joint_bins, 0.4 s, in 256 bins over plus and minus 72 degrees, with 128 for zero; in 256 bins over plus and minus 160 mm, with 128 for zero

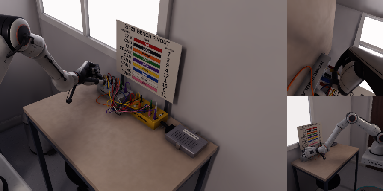R joints -31 51 94 38 -47 -83, 814 311 83, 86 -40 -32, 41 91 -5, 0, tips 25 54 154, 26 78 157, 10 64 88, -15 62 79, -32 60 72. Torso joints 582. Base. Camera 57 -570 778, 65 51 -57, 65 -76 6

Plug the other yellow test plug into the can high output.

128 130 127 128 127 129 0 128 128 128 128 128 128 128 128 128 128 128 128 128 128 128 128 128 128 128
